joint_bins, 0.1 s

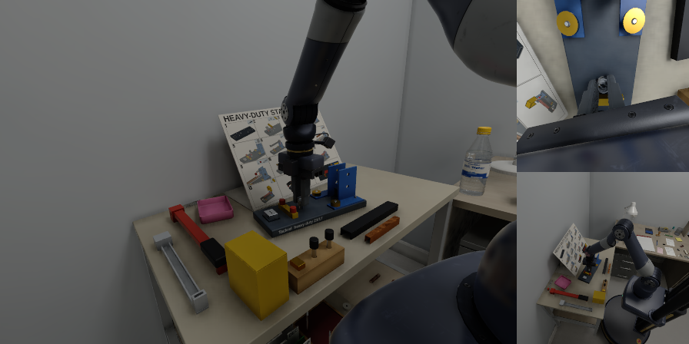R joints 2 51 88 0 41 69, 524 -14 50, 0 0 -100, -95 -32 0, 16. Torso joints 537. Camera 24 268 318, 90 -31 -31, -35 -93 -8

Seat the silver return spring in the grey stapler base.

128 129 128 128 127 128 29 128
